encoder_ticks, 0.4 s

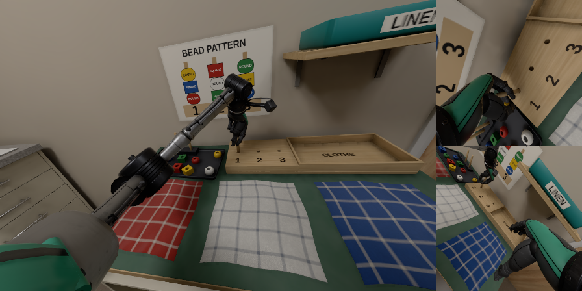R joints 99 55 -42 107 -89 92 -173, 515 -189 265, 9 0 -100, 74 67 7, 96, tips 15 -12 123, 21 106 124, 4 106 125, -13 107 122, -28 104 102. L joints 88 34 -47 77 41 -107 20, 641 279 96, -31 26 -92, -95 -10 29, 5, tips 14 -35 122, 24 -55 123, 6 -56 122, -10 -42 60, -22 -40 54. Torso joints 141. Base. Head 32 17. Camera 201 49 380, 71 50 -50, 50 -85 -14
3177,2677,1575,3270,1030,3098,83,96,15,-12,123,21,106,124,4,106,125,-13,107,122,-28,104,102,3049,2432,1515,2925,2519,827,2280,5,14,-35,122,24,-55,123,6,-56,122,-10,-42,60,-22,-40,54,141,0,0,2048,2407,2243

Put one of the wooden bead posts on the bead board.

3177,2676,1575,3269,1029,3098,83,96,15,-12,123,21,106,124,4,106,125,-13,107,122,-28,104,102,3049,2432,1515,2924,2520,827,2279,33,11,-14,124,20,-54,124,4,-71,119,-10,-42,59,-22,-40,54,141,0,0,2048,2407,2243
